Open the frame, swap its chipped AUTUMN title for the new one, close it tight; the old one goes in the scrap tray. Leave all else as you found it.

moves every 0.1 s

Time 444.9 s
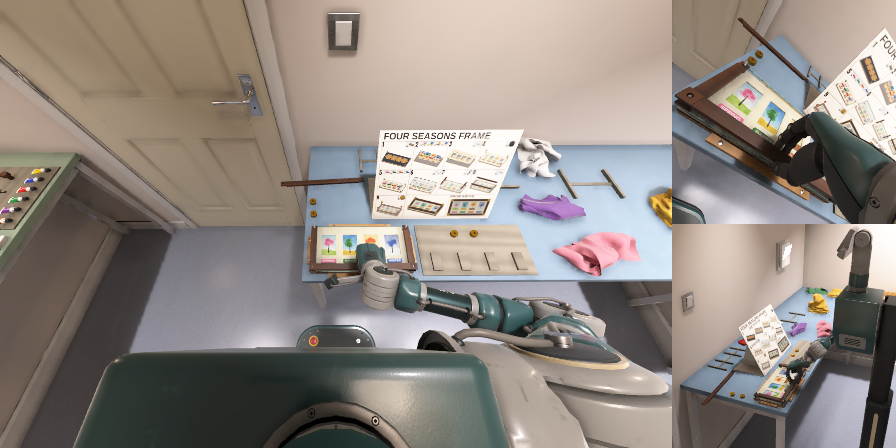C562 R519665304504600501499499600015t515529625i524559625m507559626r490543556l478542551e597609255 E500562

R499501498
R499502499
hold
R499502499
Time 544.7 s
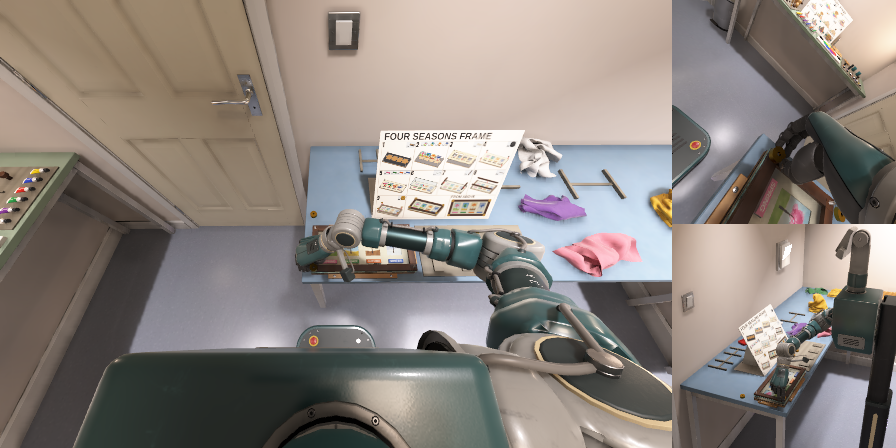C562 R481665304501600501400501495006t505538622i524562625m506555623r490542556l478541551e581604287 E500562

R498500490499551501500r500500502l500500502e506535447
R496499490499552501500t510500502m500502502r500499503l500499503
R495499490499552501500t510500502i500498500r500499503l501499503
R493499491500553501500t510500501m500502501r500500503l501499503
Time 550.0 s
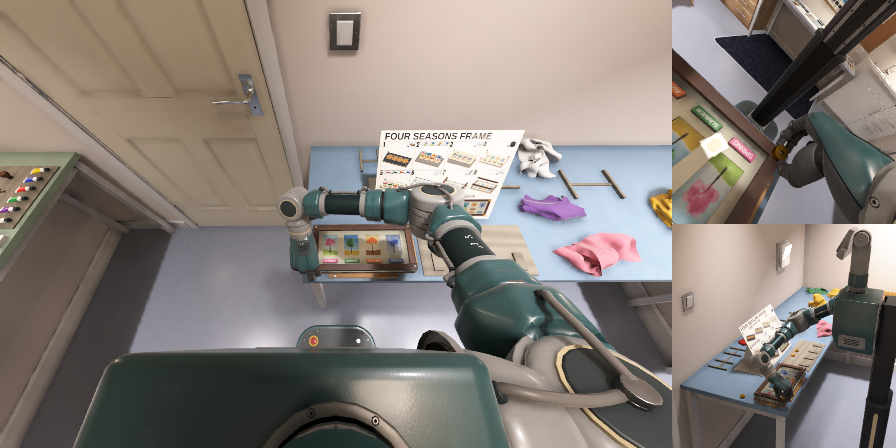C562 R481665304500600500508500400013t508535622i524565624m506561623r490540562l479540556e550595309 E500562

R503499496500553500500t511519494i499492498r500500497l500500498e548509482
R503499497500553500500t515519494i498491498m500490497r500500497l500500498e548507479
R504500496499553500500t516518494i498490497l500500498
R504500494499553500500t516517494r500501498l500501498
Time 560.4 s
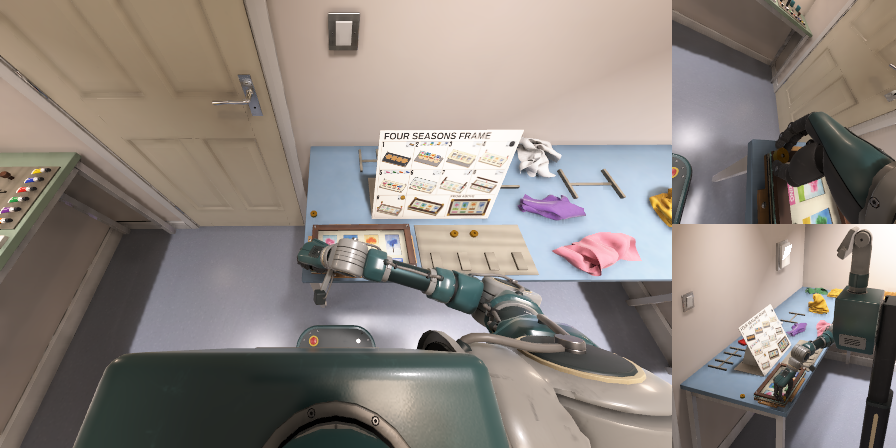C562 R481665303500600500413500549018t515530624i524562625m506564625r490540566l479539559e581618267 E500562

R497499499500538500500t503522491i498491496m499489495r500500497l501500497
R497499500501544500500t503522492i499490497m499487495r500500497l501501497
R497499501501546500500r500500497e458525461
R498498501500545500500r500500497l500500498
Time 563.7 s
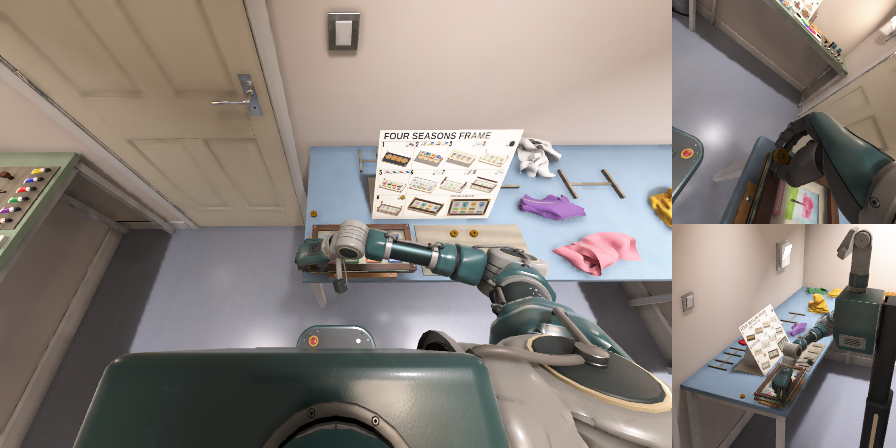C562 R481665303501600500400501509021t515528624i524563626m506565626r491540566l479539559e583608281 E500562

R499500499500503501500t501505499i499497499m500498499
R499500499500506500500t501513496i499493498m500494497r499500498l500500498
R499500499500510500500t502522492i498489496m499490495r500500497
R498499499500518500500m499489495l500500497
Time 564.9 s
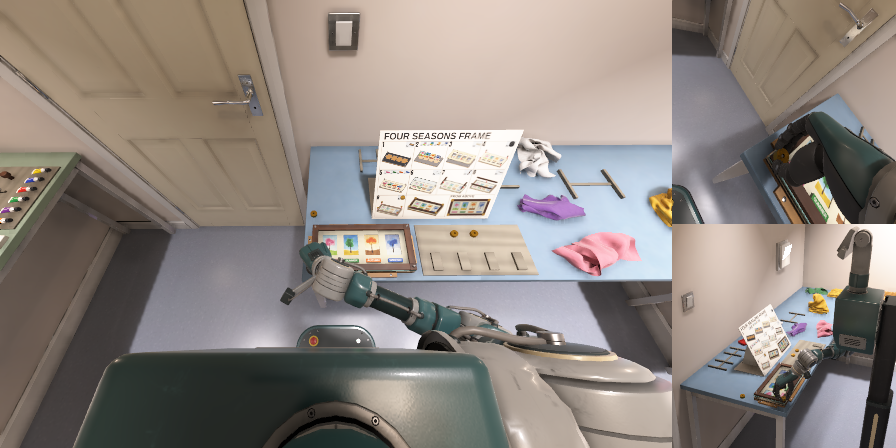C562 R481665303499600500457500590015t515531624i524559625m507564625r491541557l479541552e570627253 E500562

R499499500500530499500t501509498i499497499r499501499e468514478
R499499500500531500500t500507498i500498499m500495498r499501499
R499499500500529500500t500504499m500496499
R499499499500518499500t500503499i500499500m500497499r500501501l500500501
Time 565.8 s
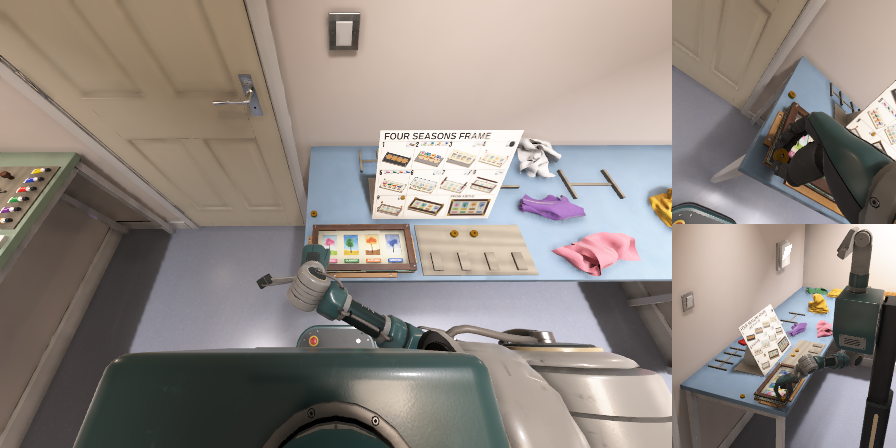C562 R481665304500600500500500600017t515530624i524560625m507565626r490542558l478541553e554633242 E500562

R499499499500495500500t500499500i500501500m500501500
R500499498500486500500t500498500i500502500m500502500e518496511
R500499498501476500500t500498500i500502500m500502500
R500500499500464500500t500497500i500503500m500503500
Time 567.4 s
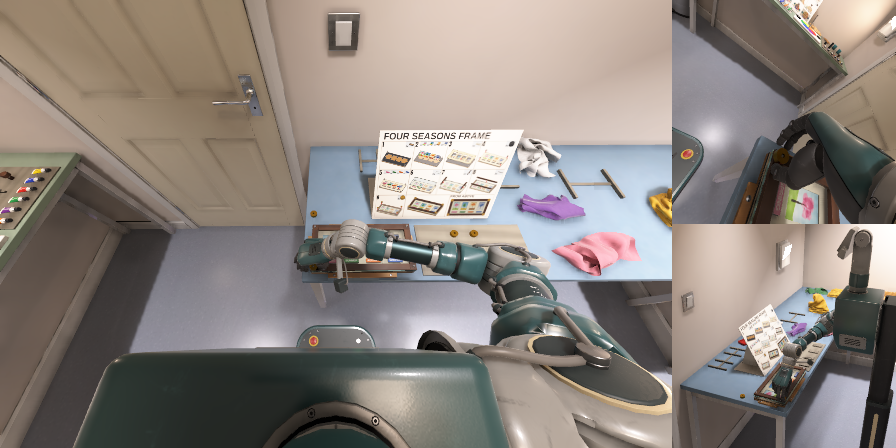C562 R482665303500600500400500509028t515525624i524569625m507569625r490540566l479539559e584607282 E500562

hold
R499501499t500504500i500495500m500495500
R499500499500501500500
R499499499501502500500t500504500i500495500
R499500499501503500500t500504500i500497500m500501500
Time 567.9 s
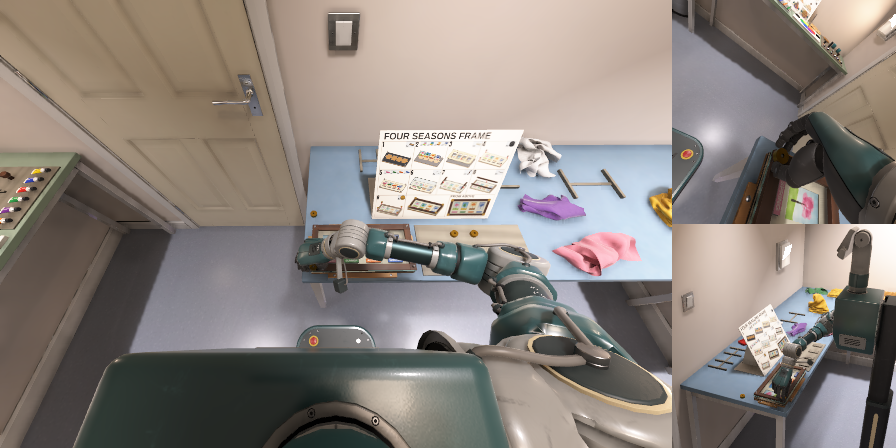C562 R482665303500600500400500510022t515528624i524564625m507565625r490540566l479539559e584607281 E500562

R499500499500506500500t501505499i500497499m500497499
R499499499500509500500t502514496i499494498m499492497r500500497l500500498
R498500499500518500500t503523491i498490496m499487495l501500497
R498499499500526500500r500500497
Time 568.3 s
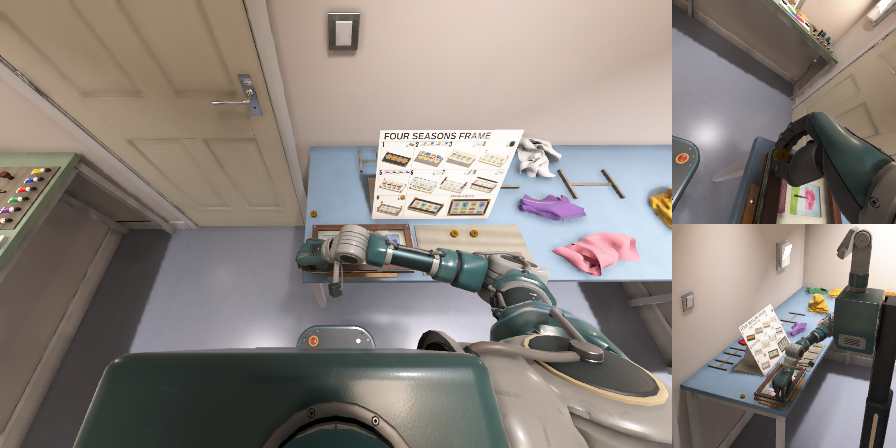C562 R482665303500600499403500526016t516532624i523561624m506564625r490540564l479539558e584611276 E500562

R498499499500530500500t502522492i498490497m500487495r500500497l501501497
R497499499501531500500t501521492r500500497
R498499499501531500500l500500498
R498499500500531500500r500500497l500500498
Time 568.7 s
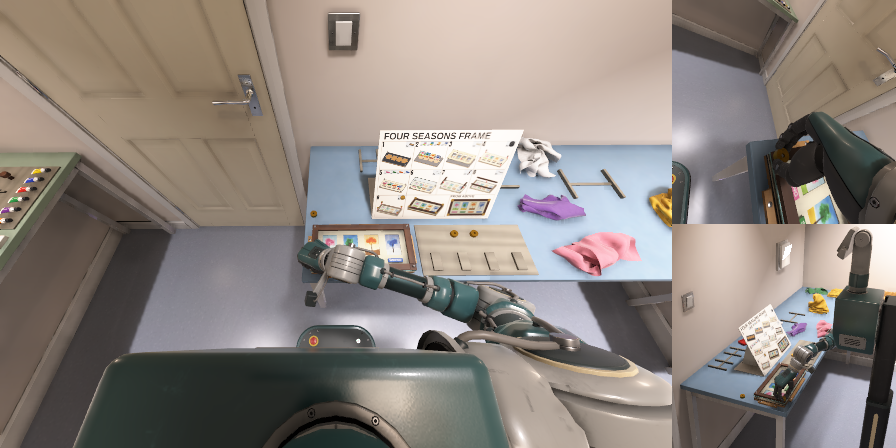C562 R481665303500600500421500561015t515532624i523560625m507564625r490540561l479540555e578620263 E500562

R498499500500531500500
R498499500501531500500t501520493i499491497r500501497l500501498e473518473
R498499500501531500500t501518493i499492497m499488495l500501498
R498499500500531500500t501517494
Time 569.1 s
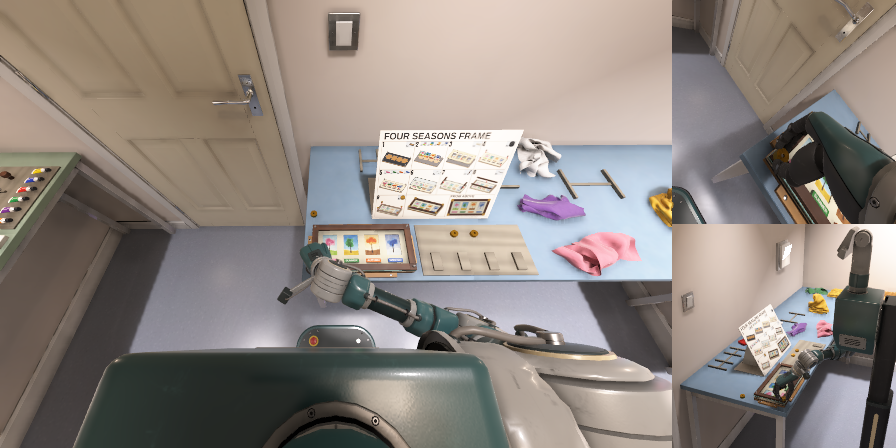C562 R481665303500600500462500592015t515532624i523560625m507564625r490541557l479541552e567628251 E500562

R498499500500531500500t500516495i499493498m499489496r499501499l500501499e465513480
R498499500500529499500
R499499500500518499500r500501499
R499499499i499494498r500502499
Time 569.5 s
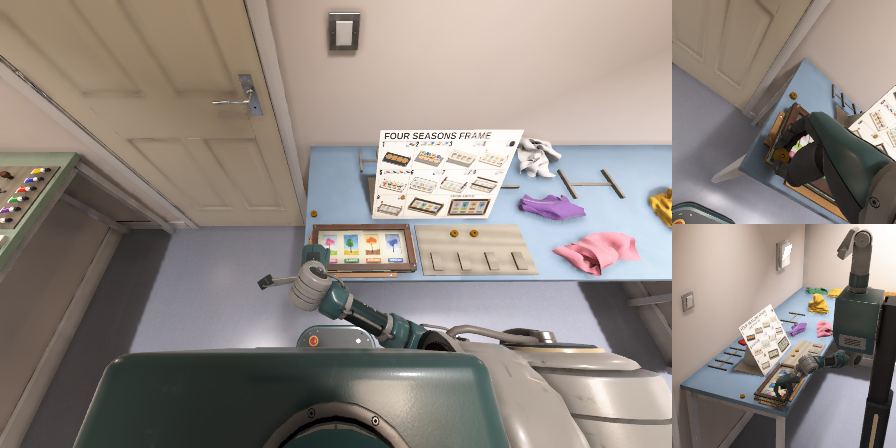C562 R481665304500600500499500600015t514531624i523560625m506564625r490542556l478542551e555633243 E500562

Rt501512497i500497499m500492497
Rt500509497i500498499m500493497
Rt500506498i500499499m500495498
R499499499500498500500t500502500i500499500m500498500
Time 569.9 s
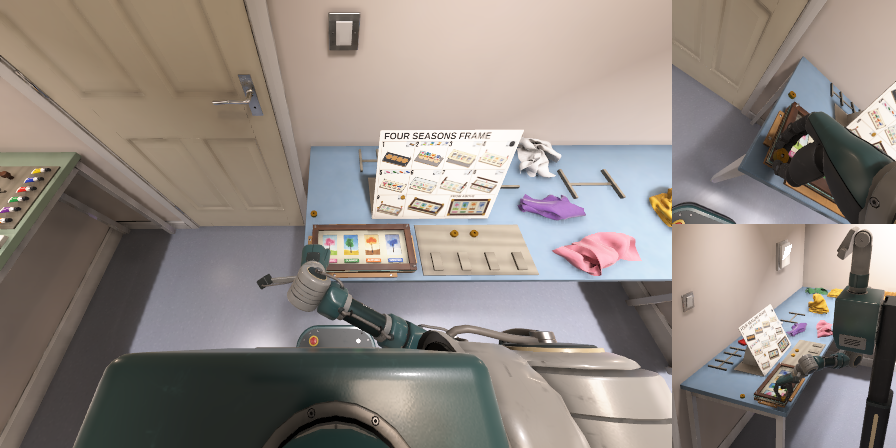C562 R481665303500600500500500600017t515531624i524560625m507565626r490543556l478542551e555633243 E500562

R499499499500495500500t499500500i499500500m499500500r500499500
R499499499500486500500t500499500i499501500m500501500
R499499498500475500500t500499500i500502500m500502500
R500499498500464500500t500498500i500502500m500502500e541484527
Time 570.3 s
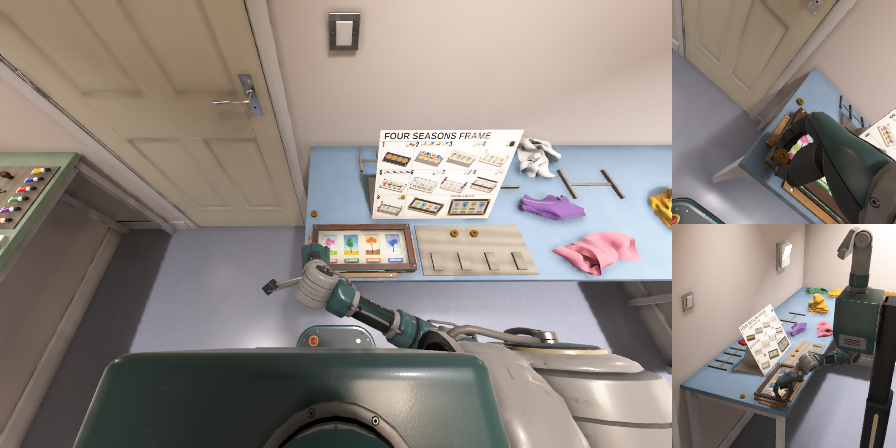C562 R481665303500600499484501599019t514530624i523562625m506566626r490542556l478542551e562631247 E500562

R501500498500456500500t500496500i500505500m500504500r500500501l500499501
R501501499500453500500t500496500i500505500m500503499r500499502l500500503
R500500499500452500500m500501499r500498506l501498505
R500500499500452500500i500503500r500499504l500499503
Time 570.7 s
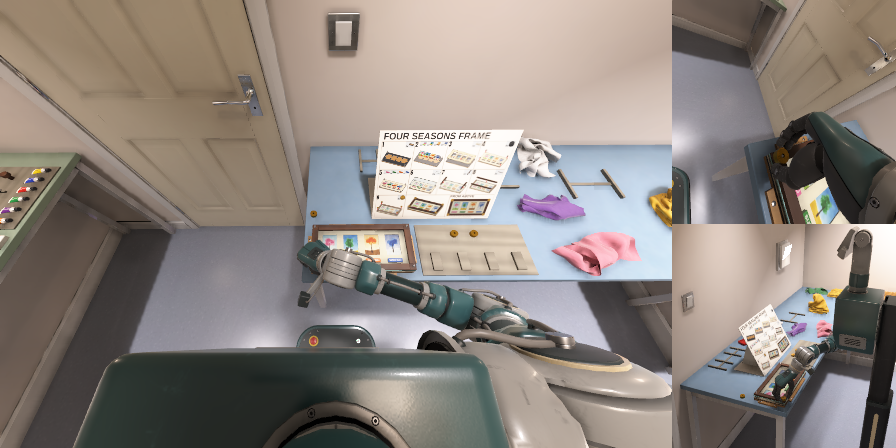C562 R481665303501600500422501562028t514526624i523567625m506570625r490541559l478541554e578620264 E500562

R501500499500454500500l501498504
R501499500500464501500r500500502
R500500500499475501500l501499503
R500502499499487500500r500500502
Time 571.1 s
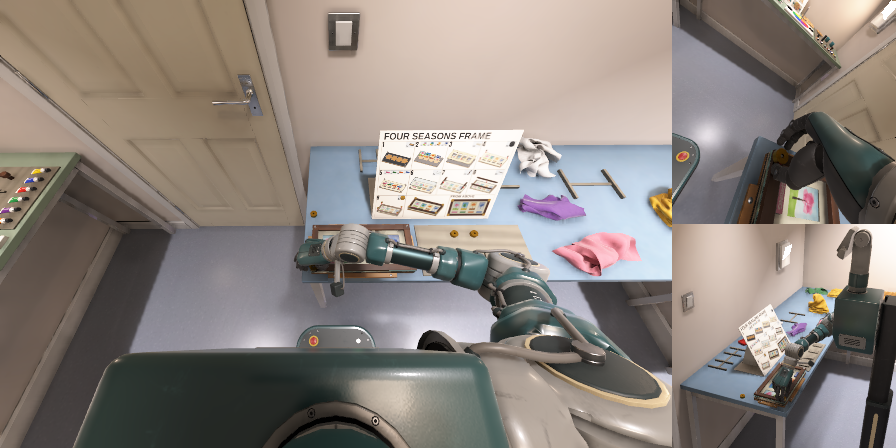C562 R481665303500600500401500513029t514525624i523569625m506569625r490541562l479539558e584608280 E500562

R499503499r500500502l500500502
R499503499500499500500r500500502
R500503499t501499500r500500502
hold
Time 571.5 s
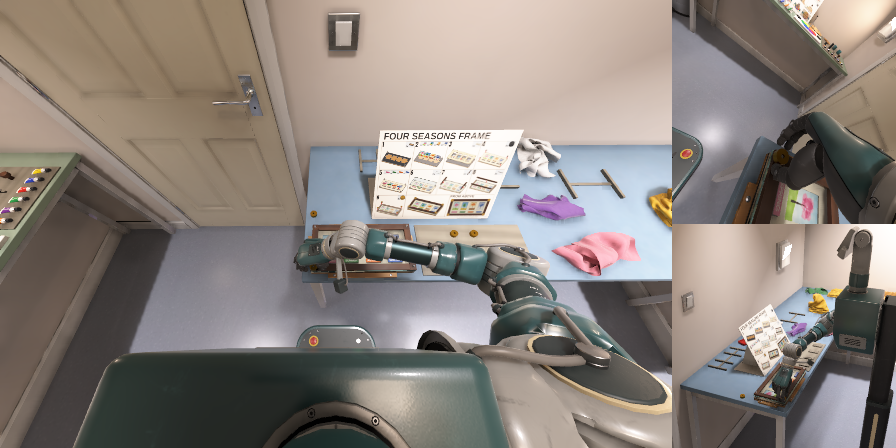C562 R481665303500600500400500508029t514525624i523569625m506569625r490541565l479539560e584607282 E500562

hold
R499501499500501500500t501501500i501499500m500498500
R500500499t500503500i501496500m500496500
R499500499500502500500m500496500
R499500499500503500500t500503500i500496500m500495500
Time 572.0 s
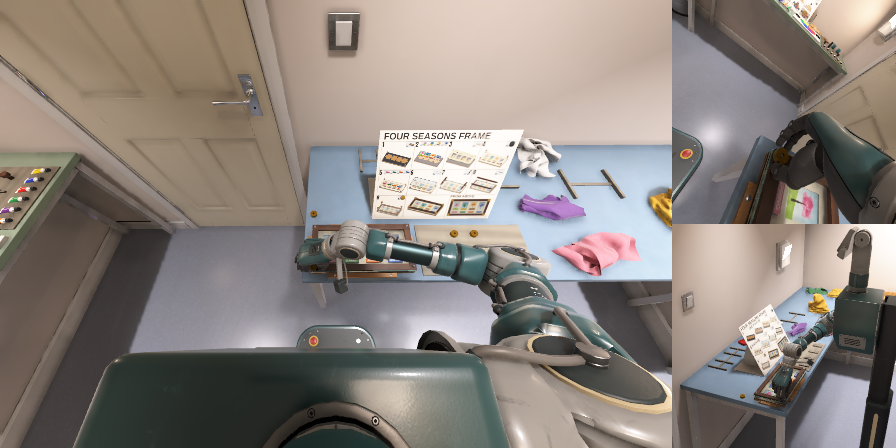C562 R482665303500600500401500510024t515527624i524566625m506566625r490541565l479539560e584607281 E500562

R499499499500505500500t500503500i500496500m500496500
R499499499500510500500m500501500
R499500499500519500500t500500501
R498500499500526500500t501505499i499499499m500495498l500500499
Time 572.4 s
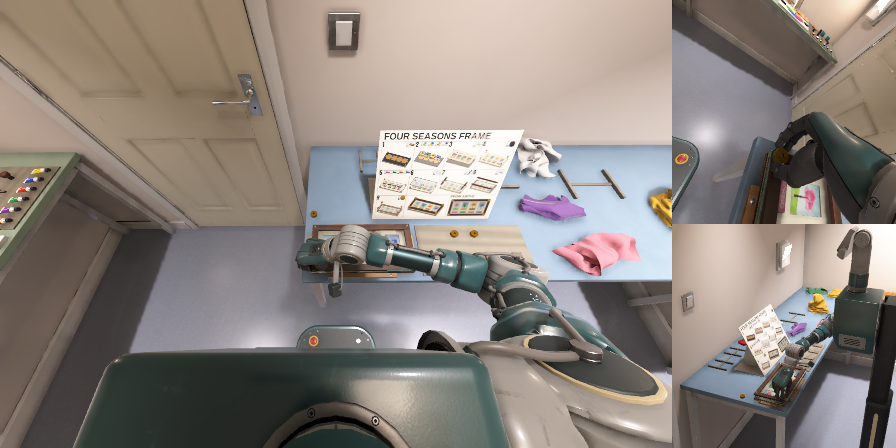C562 R482665303500600499404500526021t515528624i524562625m506566625r490541565l479539560e584611276 E500562

R498499499500530500500t501511497i499496499m500492498r500500497l501500497
R498499499501531500500t502516495i498494498m499490497
R498500500501531500500t502517494i499493498m499489496r500500497l501501497e485521470
R498500500500531500500t502518493i499492497m499488495r500500497l501500497
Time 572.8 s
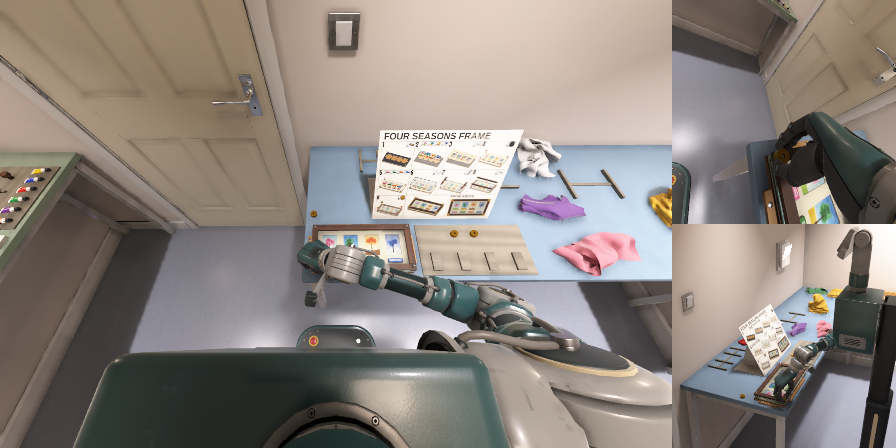C562 R481665303500600499425500566015t515532623i523561624m506564625r490541563l479539557e579620263 E500562

R499499500500531500500t502520493i499491497m500487495l501500498
R499499500501530499500t501517494i499493498m500489495r500500497l500500498
R498499500501530499500t500515495i499494498r500500497l500500498
R498499500500531500500t500513496i499495498m499490496l500500498e468515478
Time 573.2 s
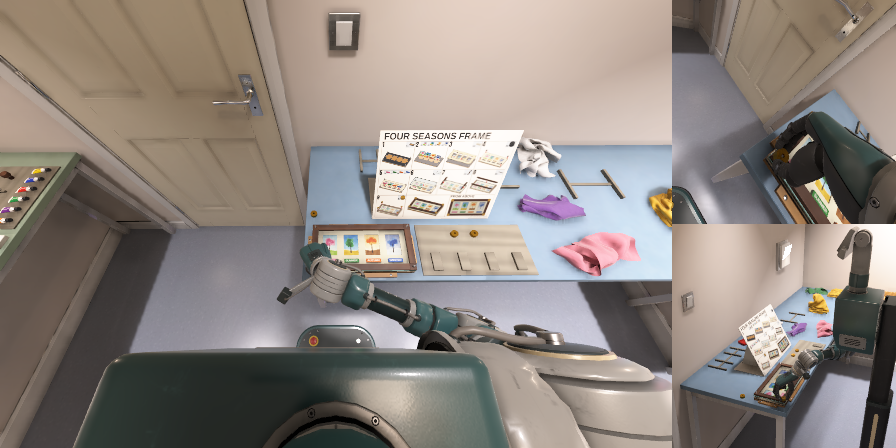C562 R481665303500600500462500593015t516532623i524560624m507564625r490540559l479539554e567629251 E500562

R499499500500531500500r500501497l500501498
R499499500500528499500t501516494i499494498m499489495
R499499500500517499500t501513496i499496499m499491496l500501499
Rr499501499l500501499
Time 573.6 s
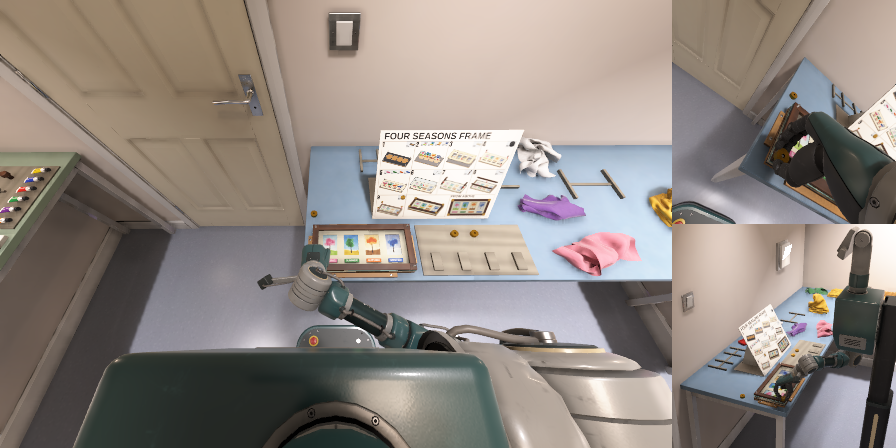C562 R481665303500600499498501600015t515532623i524560624m506564625r490541557l479540552e555633244 E500562

R500499499501501500500
Rt501514496i499494498m500489496r499502499l500501499
Rt501517495i499492498m500488496
Rt501514496i499494499m500490497r500501500
R500499499500498499500t500505499i500498500m500497499r500499500
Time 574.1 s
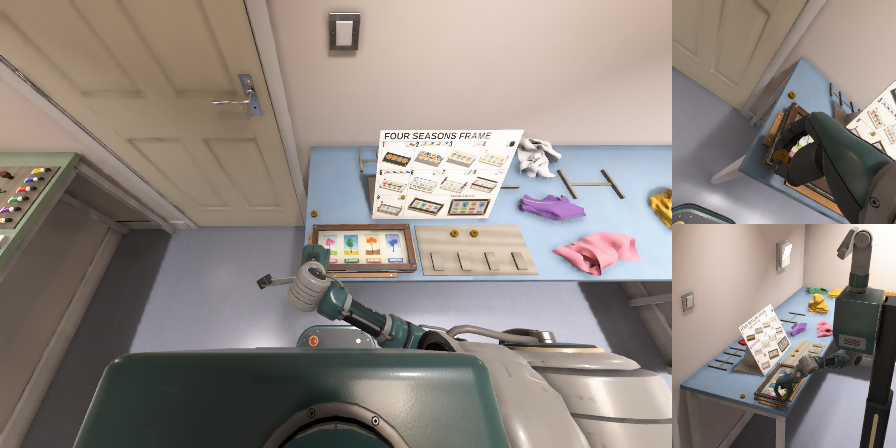C562 R481665304500600500500500600015t516532624i524560625m506563626r490543556l478542551e555633243 E500562

R500499499500495499500t500499500i500501500m499501500l500500501
R500499499500486500500i500502499m499502499r500499500
R500500498500475500500t499498499i500502499m500502499
R500500498500464500500t499498500i500503500m500502500e541485528
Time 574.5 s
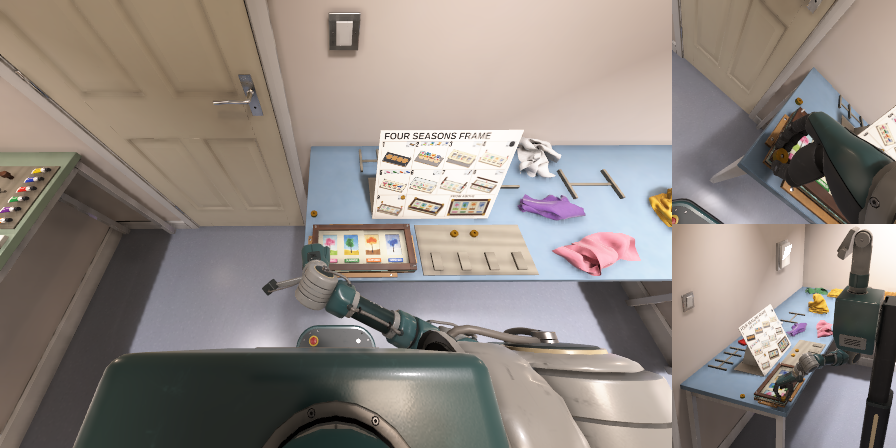C562 R481665304500600500485500599019t516530624i524562625m505565625r490542556l478542551e562631247 E500562

R500500498500456500500t499497500i500503500m500503500
R500500499500452500500
R500500498499451500500t500498500i500503500r500499502l500500501
R500500498499451500500t500498500r500499503l501498504
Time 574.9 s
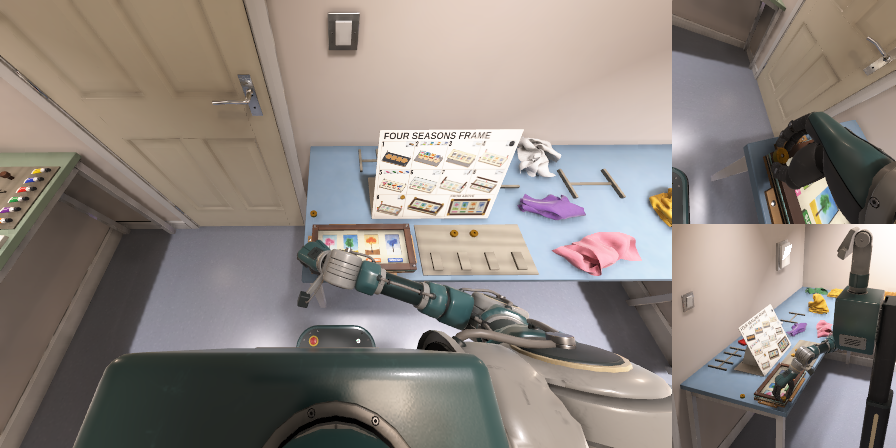C562 R481665303501600500422501563025t515527624i524566625m506569625r490542556l478542552e579620264 E500562

R500500499500453500500i500502501m501500500r500499507l501499503
R500499500500463501500i500502500r500499506l501497504
R500499500499475501500i500501500l501498503
R500502499499487500500i500501500r500500502l501499503
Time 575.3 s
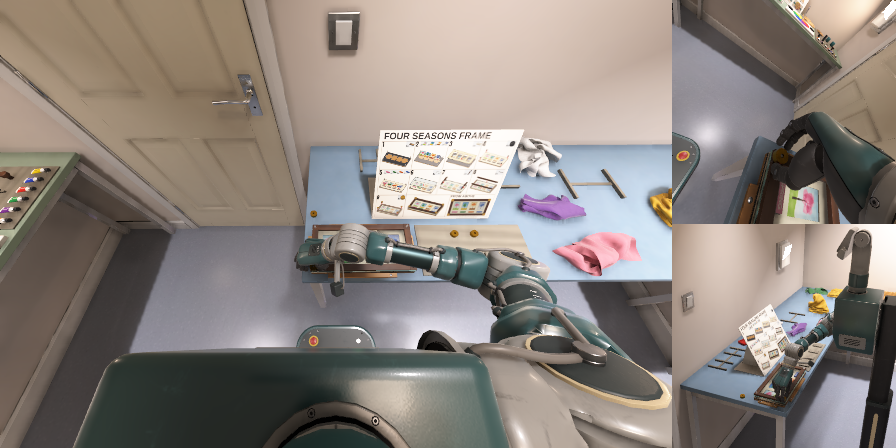C562 R482665303500600500401500513028t515526624i524568625m506569625r490540563l479538557e584608280 E500562

R499504499r500500502
Rr500500502
Rt500499501l500500501
Rl500500501
hold
